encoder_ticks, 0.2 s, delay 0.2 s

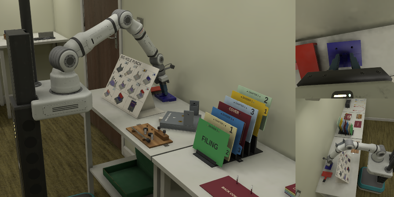R joints -17 62 80 -11 25 -152, 722 177 46, 26 -1 -97, -2 -100 0, 32. Torso joints 602. Base. Camera -389 -1879 850, 41 85 -34, 90 -43 0
1860,2750,2955,1920,2329,314,32,602,0,0,2048

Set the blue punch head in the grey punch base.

1860,2762,2950,1916,2323,317,32,602,0,0,2048
